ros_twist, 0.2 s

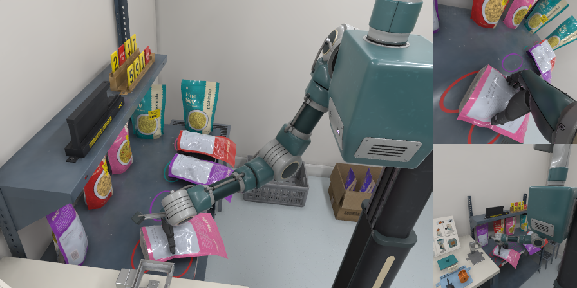R 477 -36 48, -4 6 -100, 37 -93 -7, 90, tips 15 -5 125, 21 101 126, 4 99 125, -13 98 121, -27 93 108. Base. Camera 315 654 850, 5 -83 -55, -99 -9 5

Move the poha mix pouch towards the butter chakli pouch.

twist: {linear: {x: -0.010, y: 0.035, z: 0.001}, angular: {x: -0.02, y: -0.05, z: -0.93}}
gripper: {position: 0.089}
thumb: {thumb_x: 0.004, thumb_y: -0.007, thumb_z: -0.001}
index: {index_x: 0.000, index_y: 0.000, index_z: 0.000}
middle: {middle_x: 0.000, middle_y: 0.000, middle_z: 0.000}
ring: {ring_x: 0.000, ring_y: 0.000, ring_z: 0.000}
little: {little_x: 0.000, little_y: 0.000, little_z: 0.000}
cmd_vel: {linear: {x: 0.000, y: 0.000}, angular: {z: 0.00}}
